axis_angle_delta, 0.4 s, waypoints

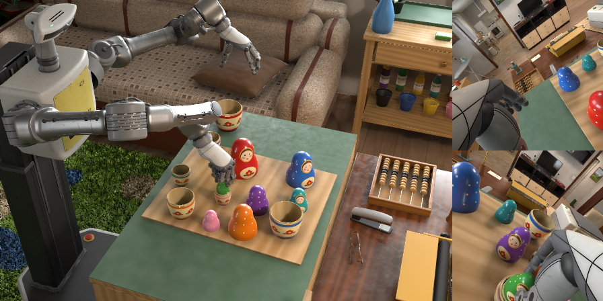R 636 -17 98, 0 0 -100, 94 -33 0, 13, tips 15 30 134, 16 70 135, 7 48 68, -12 47 60. L 582 342 315, 0 0 -100, -100 0 0, 104, tips 9 10 133, 25 -112 135, 6 -113 135, -11 -113 131. Base. Camera 1060 -1347 1297, -23 76 -61, 96 29 -1

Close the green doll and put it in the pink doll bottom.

right position: 0.0 0.0 -1.7; rotation: 0.19 -0.98 0.03 0.1; gripper: 0.0; thumb: -0.1 0.4 -0.1; index: 0.1 -0.4 -0.1; middle: 0.0 0.0 0.0; ring: 0.0 0.0 0.0
left position: 0.0 0.0 0.0
base: 0.0 0.0 0.0
